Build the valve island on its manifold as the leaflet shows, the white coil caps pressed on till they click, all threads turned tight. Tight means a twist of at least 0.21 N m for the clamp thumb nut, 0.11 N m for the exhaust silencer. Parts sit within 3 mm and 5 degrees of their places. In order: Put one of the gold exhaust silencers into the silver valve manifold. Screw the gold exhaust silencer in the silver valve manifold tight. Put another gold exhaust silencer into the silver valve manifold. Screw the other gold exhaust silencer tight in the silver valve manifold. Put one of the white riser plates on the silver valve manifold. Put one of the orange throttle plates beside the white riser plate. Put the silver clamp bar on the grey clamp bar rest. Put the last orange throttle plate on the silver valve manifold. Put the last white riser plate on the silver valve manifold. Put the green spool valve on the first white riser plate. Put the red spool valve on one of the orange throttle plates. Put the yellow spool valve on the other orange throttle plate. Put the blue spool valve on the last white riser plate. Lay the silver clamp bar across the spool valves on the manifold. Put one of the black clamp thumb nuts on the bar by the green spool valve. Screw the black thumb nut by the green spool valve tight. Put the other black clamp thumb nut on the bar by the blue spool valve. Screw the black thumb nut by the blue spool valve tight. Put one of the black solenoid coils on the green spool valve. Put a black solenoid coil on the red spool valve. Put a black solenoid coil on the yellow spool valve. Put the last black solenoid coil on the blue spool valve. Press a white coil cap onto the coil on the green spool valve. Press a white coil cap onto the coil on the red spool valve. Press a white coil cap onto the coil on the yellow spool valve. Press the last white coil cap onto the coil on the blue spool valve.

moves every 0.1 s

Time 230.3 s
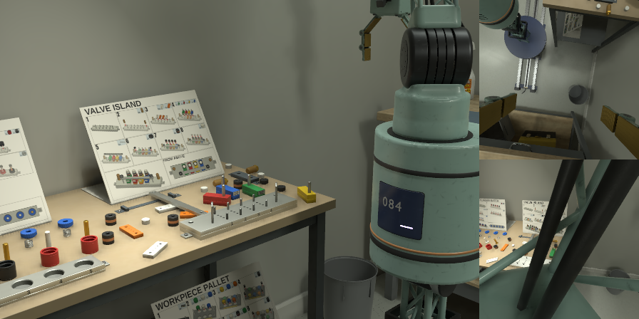C516 R624570768500600500434500575176e618403684

hold
B497500504
B489500513
B478500527
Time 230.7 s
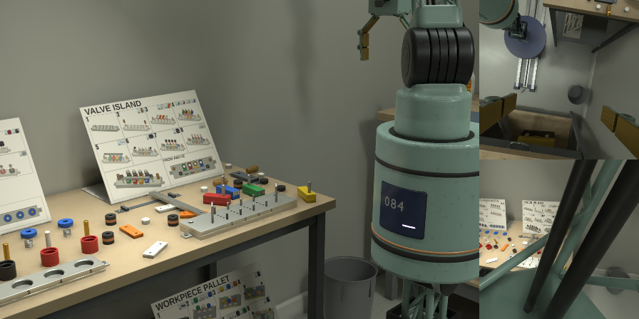C516 R623570769500600500433500574176e618403685

B466501541
B456502552
B447504561
B440507569
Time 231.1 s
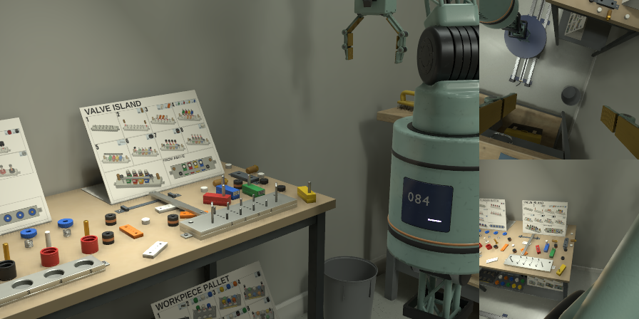C516 R612570782501600500422500562176e620403696

B436511575
B435515578
B436518578
B439521575
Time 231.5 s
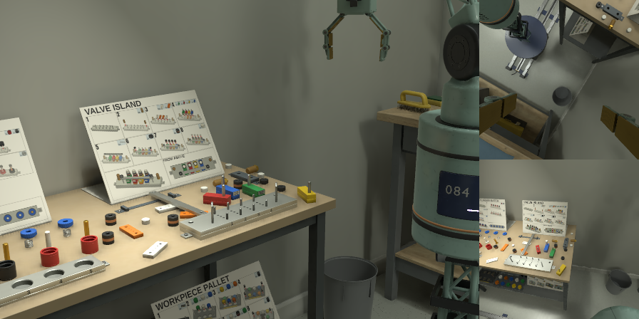C516 R600570790501600500411501545176e625403709

B445522570
B453522562
B462521553
B471518541
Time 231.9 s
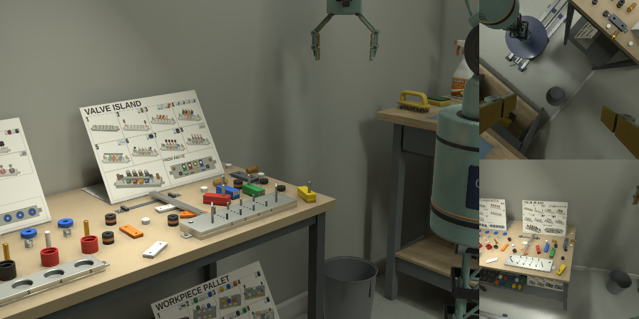C516 R590570792501600500404501526176e630403718

B480513528
B490507515
hold
hold
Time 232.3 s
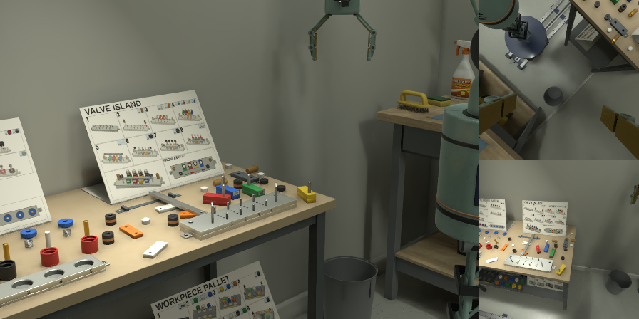C516 R588570792500600500403500522176e632403720

hold
hold
hold
hold
R500501500
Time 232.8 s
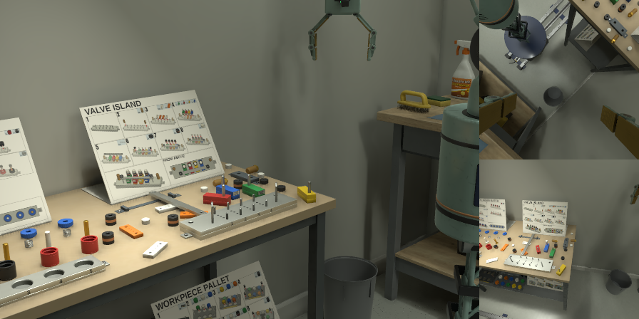C516 R588570792500600500403500523176e632403720

R500505500e500505500
R500511500e500511500
R500516500e500517499
R500520500e500520499
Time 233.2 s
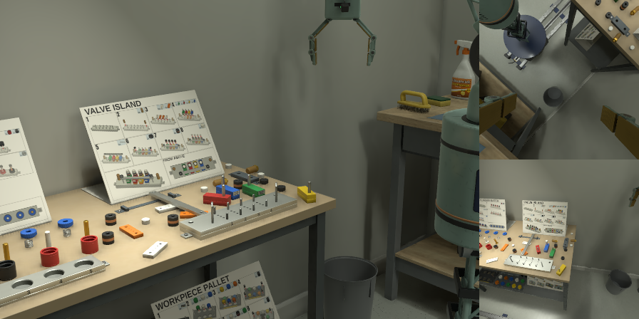C516 R588575792500600500403500523176e632407720

R500524500e499522501
R500526500e498523503
R500524500e499522502
R500521500e500521500
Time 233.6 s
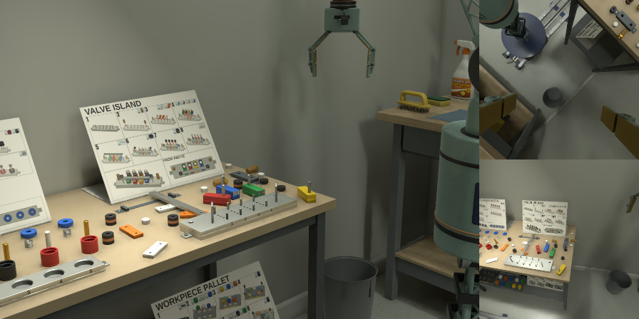C516 R588585792500600500403500523176e632417721

R500520500e500521499
R500522500e500521499
R500523500e500522500
R500522500e500522500
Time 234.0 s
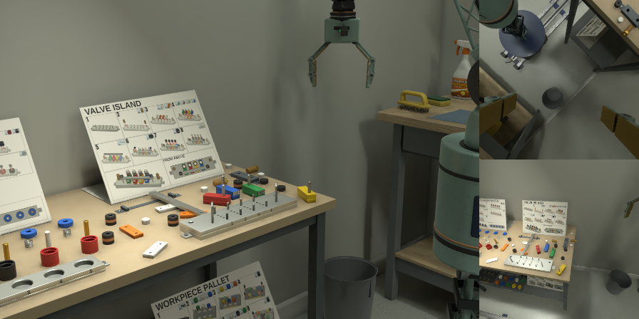C516 R588594792500600500403500523176e632426721

R500521500e500521499
R500521500e500521499
R500522500e500521500
R500521500e500521499
